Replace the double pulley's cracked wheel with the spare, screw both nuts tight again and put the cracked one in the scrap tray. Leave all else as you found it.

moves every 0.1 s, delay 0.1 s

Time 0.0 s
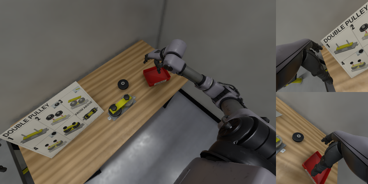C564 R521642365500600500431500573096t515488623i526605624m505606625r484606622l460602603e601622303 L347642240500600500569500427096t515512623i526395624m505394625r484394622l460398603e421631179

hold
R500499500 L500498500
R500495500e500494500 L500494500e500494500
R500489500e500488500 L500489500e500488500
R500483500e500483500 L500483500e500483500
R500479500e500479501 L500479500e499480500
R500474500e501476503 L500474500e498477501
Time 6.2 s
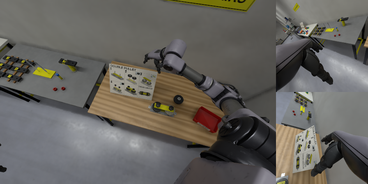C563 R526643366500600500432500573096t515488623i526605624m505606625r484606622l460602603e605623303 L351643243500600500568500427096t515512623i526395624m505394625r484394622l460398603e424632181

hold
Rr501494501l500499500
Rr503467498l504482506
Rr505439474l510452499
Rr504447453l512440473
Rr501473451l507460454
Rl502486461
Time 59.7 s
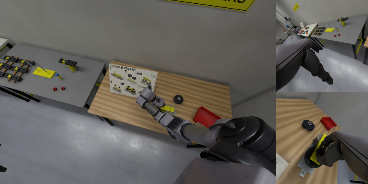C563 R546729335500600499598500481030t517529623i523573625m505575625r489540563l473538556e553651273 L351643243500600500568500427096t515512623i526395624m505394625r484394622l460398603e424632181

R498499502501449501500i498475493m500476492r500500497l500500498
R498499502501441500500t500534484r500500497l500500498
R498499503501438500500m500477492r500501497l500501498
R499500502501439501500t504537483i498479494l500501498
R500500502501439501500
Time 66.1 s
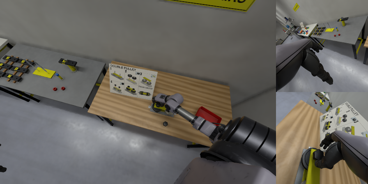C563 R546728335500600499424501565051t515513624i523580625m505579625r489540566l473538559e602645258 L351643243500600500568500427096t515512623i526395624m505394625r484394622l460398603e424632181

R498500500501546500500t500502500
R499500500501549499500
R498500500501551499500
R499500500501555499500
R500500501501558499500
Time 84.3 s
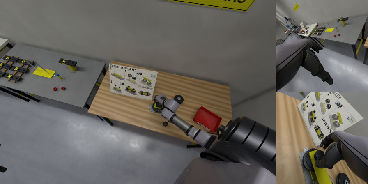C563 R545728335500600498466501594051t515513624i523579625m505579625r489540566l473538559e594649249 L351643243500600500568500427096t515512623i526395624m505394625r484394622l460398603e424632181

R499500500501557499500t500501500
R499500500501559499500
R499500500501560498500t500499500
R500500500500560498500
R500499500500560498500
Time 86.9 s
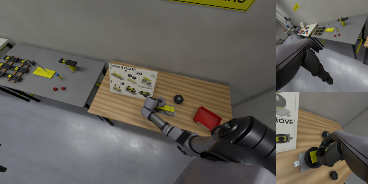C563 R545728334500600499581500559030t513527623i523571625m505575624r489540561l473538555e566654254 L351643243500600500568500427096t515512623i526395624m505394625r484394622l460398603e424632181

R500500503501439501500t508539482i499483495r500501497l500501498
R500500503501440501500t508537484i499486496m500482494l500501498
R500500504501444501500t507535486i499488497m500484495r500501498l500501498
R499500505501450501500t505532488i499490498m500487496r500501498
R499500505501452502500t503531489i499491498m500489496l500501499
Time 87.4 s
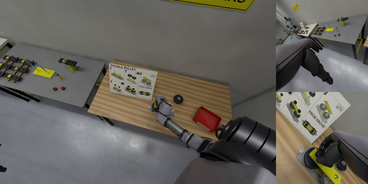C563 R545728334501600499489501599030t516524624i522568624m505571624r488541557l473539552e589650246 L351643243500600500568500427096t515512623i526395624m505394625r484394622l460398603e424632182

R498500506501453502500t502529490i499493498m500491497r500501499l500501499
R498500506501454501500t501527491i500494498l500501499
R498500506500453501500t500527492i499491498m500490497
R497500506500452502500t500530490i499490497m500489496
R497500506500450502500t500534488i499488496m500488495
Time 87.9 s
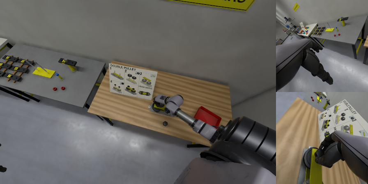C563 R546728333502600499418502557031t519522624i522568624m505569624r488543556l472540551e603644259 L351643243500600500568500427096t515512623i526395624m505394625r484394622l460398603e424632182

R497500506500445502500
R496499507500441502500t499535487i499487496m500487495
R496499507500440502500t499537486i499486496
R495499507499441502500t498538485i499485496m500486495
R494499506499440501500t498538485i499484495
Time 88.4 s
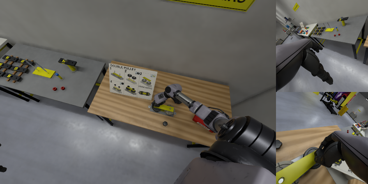C563 R546728333502600501407502463030t522524623i522569624m505569624r488543556l472540550e597642281 L351643243500600500568500427096t515512623i526395624m505394625r484394622l460398603e424632182

R493499506499441501500t498536485
R493500505499439501500t497534486i499483495
R492499504499440501500t497532488i499483496m500485495
R492499503500441500500
R492499502500452500500
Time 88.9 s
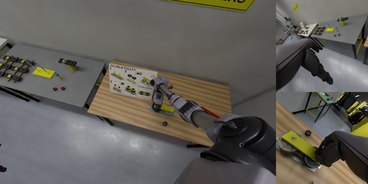C563 R547728334500600500490500401030t522527623i523572625m505572625r488543556l472540550e567644292 L351643243500600500568500427096t515512623i526395624m505394625r484394622l460398603e424632182

R492499501500474500500t497528489i499482495m500483494
R493500501500492500500t497526490i499483495
Rt497525491m500484495
hold
R498500500500500500500t497526490m500483494
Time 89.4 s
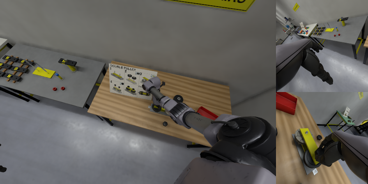C563 R547727335500600500534500406030t522528623i523573625m505573625r488543556l472540550e557645290 L351643243500600500568500427096t515512623i526395624m505394625r484394622l460398603e424632181

hold
hold
hold
R499500500500500500500t500526490i499484496
hold
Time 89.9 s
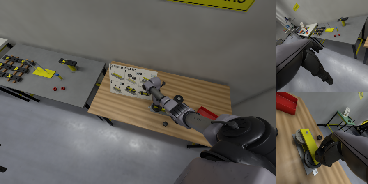C563 R547727335501600500534500406030t520528623i523572625m505573625r488543556l472540550e558645290 L351643243500600500568500427096t515512623i526395624m505394625r484394622l460398603e424632181

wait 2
R500500500500500500500
hold
Rt501527490
hold
Rt501523492i499487497m500486496
R497500501t500510497i499494499m500494498
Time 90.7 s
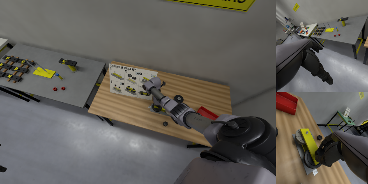C563 R547727335500600500534500406030t520527623i523572625m505573625r488543556l472540550e558645290 L351643243500600500568500427096t515512623i526395624m505394625r484394622l460398603e424632181

R493500501t500499500i500501500m500500501
R493500501m500501500
R494500500500501501500t499499500
R496500500t499499500i500498500m500500499
R498500501500502500500t500497500i500499500m500502500
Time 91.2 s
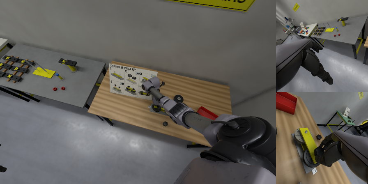C563 R545727335500600500534500406035t520526623i523577625m505575625r488543556l472540550e557645290 L351643243500600500568500427096t515512623i526395624m505394625r484394622l460398603e424632181

R498500501500503500500t499492501i500503500m500506500r500499502l500499502
R498500500500506500500t497490501i500504500m500506500r500499505l500499504
R499500500501524500500t496492501i500503500m500504500r500499506l500499504
R501500500501545500500i500502499m500499500r500499506l500499505
R503500501500557500500t498498500i500500499r500499505l500499504
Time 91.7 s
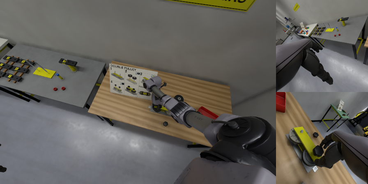C563 R545728335501600501510501401051t517516624i524581626m505582625r488541561l473539555e559644292 L351643243500600500568500427096t515512623i526395624m505394625r484394622l460398603e424632181

R501500500500561501500i500498500m500498500r500499504l500499504
R500500499500561502500
R501500499500561502500
R501500500500560502500i500499500
R501500499500560501500
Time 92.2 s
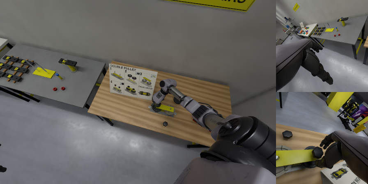C563 R545728335502600500417502444050t515514624i523580625m505580625r489540566l473538559e587643287 L351643243500600500568500427096t515512623i526395624m505394625r484394622l460398603e424632181

R501500499500560501500
R500500499501557502500
R499499499502553502500
R500499499501550501500
R499499499501548501500
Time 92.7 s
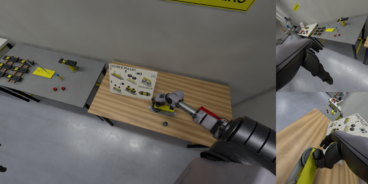C563 R545727335501600499409501542051t515514624i523579625m505580625r489540566l473538559e605642267 L351643243500600500568500427096t515512623i526395624m505394625r484394622l460398603e424632181

R499500500502546500500t500501500
R498500499502545500500
R498500499501546500500
R499500499501550499500t500502500
R499500500501552499500
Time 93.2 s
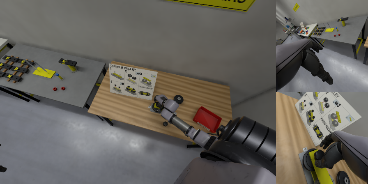C563 R545727335499600498470501595050t515514624i523579625m505580625r489540566l473538559e595648249 L351643243500600500568500427096t515512623i526395624m505394625r484394622l460398603e424632181

R499500501501556499500
R500500501501559499500t500499500
R499500500501560499500
R499499500501561498500
R500499501500560498500
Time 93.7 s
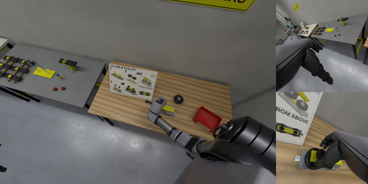C563 R545728335498600500566501575050t515514624i523579625m505580625r489540566l473538559e573654249 L351643243500600500568500427096t515512623i526395624m505394625r484394622l460398603e424632181

R499499501499561499500
R500499500499560499500
R500499500499556498500
R500499500499536498500
R500499499499515499500m500499500
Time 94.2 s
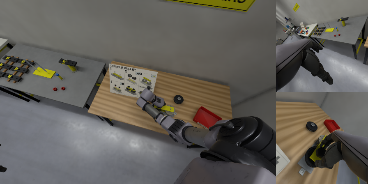C563 R545728335500600501598501480051t515514624i523579625m505580625r489540566l473538559e555652270 L351643243500600500568500427096t515512623i526395624m505394625r484394622l460398603e424632181

hold
hold
Rt500502500i500498500m500498500
R500500501500499500500t500505500i500495500m500499500
Rt500509500i499492500
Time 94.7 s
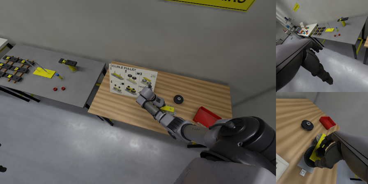C563 R545727335500600500597500475049t515515624i523578625m505579626r489540566l473538559e554651273 L351643243500600500568500427096t515512623i526395624m505394625r484394622l460398603e424632181

R500500500500497500500t500510500i500497500
R499500500500493500500t501508499i500496500m500494499r500500499
R499500500500485500500t502519495i499489498m500487497r500500497l500500498
R499500500500468500500t503532487i498481495m500481494
R498500501500451501500t504533485i498480494m500480493r500500497l500500497
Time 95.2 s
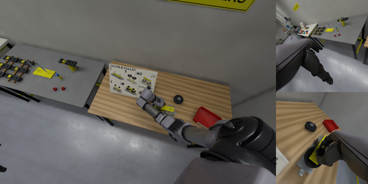C563 R545727335500600500600500492032t515528623i523574625m505576625r489540564l473538558e555652270 L351643243500600500568500427096t515512623i526395624m505394625r484394622l460398603e424632181

R499499501500443500500t504530488i498480495m500479494r500500497
R500499501501441500500t504528489m500480494l500500498
R500499502501440501500t505533485i498480495m500479493r500500497l500500498
R500500502501440501500t506538483m500479493l500500498
R499500503501441501500t506536485i499483496m500482494r500501497l500501498
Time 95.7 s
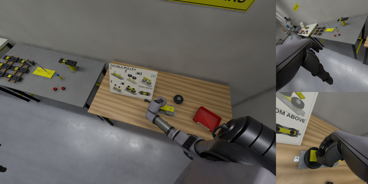C563 R545727334500600499558501582030t514526624i523570625m505573625r489540559l473538555e570654250 L351643243500600500568500427096t515512623i526395624m505394625r484394622l460398603e424632182

R499499503501441501500t506534486i499486496m500484494l500501498
R500499504501445501500t506532488i499489497m500487495r500501498l500501498
R499500505501448501500t505528490i499491497m500489496r500501499l500501498
R499500505501451502500t504527491i499493498m500492497r500501499
R499499506501453502500t503526492m500493498r500501499l500501499
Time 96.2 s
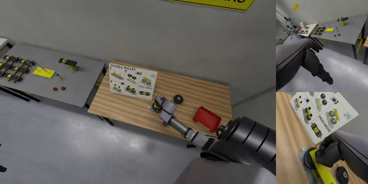C563 R545727334502600499462502592031t516523624i522568624m505570624r488542556l472539551e592649247 L351643243500600500568500427096t515512623i526395624m505394625r484394622l460398603e424632182

R498499506501454502500t502528491
R498499506500453501500t501533489i499491498m500492498
R497499506500452501500i499487497m500488496
R497500506500450502500t500534488i499486496m500487495
R497500506499445502500m500488495
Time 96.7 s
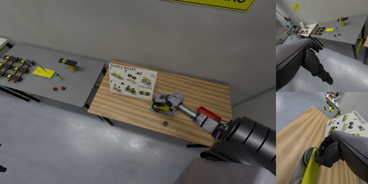C563 R546727333502600500405502532030t520523624i522568625m505568624r488543556l472540551e605642264 L351643243500600500568500427096t515512623i526395624m505394625r484394622l460398603e424632182

R496499506499442502500t499533488i499487496
R496499506499441502500m500489496
R495499506499440502500t498532489
R494499506499439501500
R494499505499440501500t497532489
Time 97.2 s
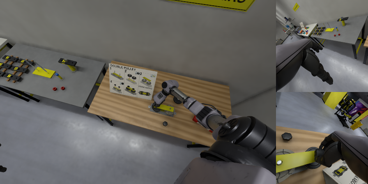C563 R547727334501600501426501433030t522525623i523570625m505570624r488543556l472540551e591642285 L351643243500600500568500427096t515512623i526395624m505394625r484394622l460398603e424632182

R493499505499441501500
R493499504499441500500
R493499502500440500500
R493499502500454500500t497529488i498481495m500484494
R493499501500476499500
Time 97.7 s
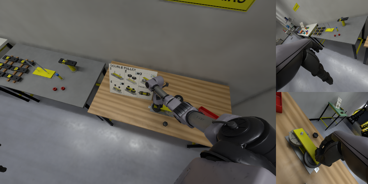C563 R547727335499600500522500403030t521528623i523573625m505573625r488543556l472540551e562645291 L351643243500600500568500427096t515512623i526395624m505394625r484394622l460398603e424632181

R493499501
R495500501500500500500t500530488m500482493
hold
hold
R499500500500500500500
hold
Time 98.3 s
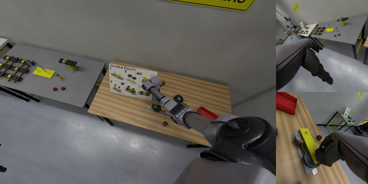C563 R546727335501600500534500406030t519528623i523573625m505574625r488543556l472540551e558645290 L351643243500600500568500427096t515512623i526395624m505394625r484394622l460398603e424632181

Rt502530488i498480495
hold
R499500500500500500500
hold
hold
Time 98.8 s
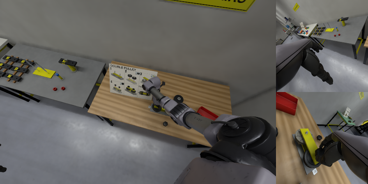C563 R547727335501600500535500406030t519528623i523573625m505573625r488543556l472540551e558645290 L351643243500600500568500427096t515512623i526395624m505394625r484394622l460398603e424632181

hold
R497500500t502522492i499486497m500487496
R494500501500501501500t500507498i500496499m500496499
Rt499500500i500501500m500501500
R495500501500502500500t499499500
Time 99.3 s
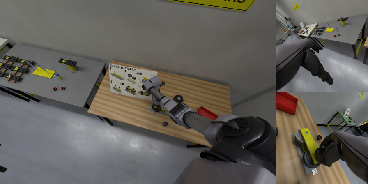C563 R546727335500600500535500406032t521528623i523575625m505575625r488543556l472540551e558645290 L351643243500600500568500427096t515512623i526395624m505394625r484394622l460398603e424632181

R496500500500502500500t499498500i500499500m500499500
R497500500500502500500i500499500m500499500
R499500500500504500500t499497500i500501500m500502500
R499500500500509500500t498489501i500504500m500507500r500499503l500499503
R500500500500523500500t497489501i500505500m500506500r500499505l500499504
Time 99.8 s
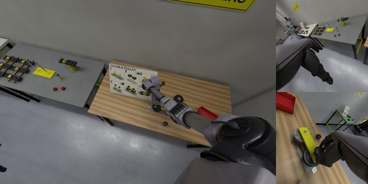C563 R545727335500600500530500405039t519524623i523578626m505577625r488543556l472540551e557645290 L351643243500600500568500427096t515512623i526395624m505394625r484394622l460398603e424632181

R501501499500539500500t497493501m500502500r500499506l500499504
R502500500500548500500t497497500i500501500m500499500r500499506l500499505
R501500499499549501500i500498500m500498500r500499505
R500500500499549501500i500497500l500499503
R501499500499546501500
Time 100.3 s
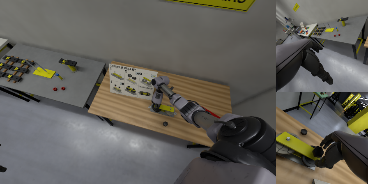C563 R545727335501600501458501409051t515515624i524581626m505580626r489540565l473538558e572644292 L351643243500600500568500427096t515512623i526395624m505394625r484394622l460398603e424632181

R501499499500529501500l500500501
Rr500500501
hold
R500500500
Rt500501500i500498500m500498500
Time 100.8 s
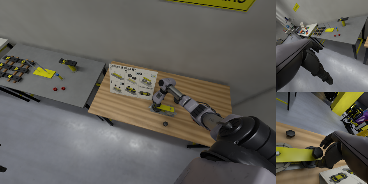C563 R545727335501600500430501428050t515514624i523580626m505580626r489540566l473538559e585643288 L351643243500600500568500427096t515512623i526395624m505394625r484394622l460398603e424632181

Rt500505500i499494500m500494500
Rt500508500i499491500m500491500
R500500500500499500500t500511500m500490500
R500500500500498500500t500509500i499494500m500494500
R500500500500493500500t500499500i500497500m500499500
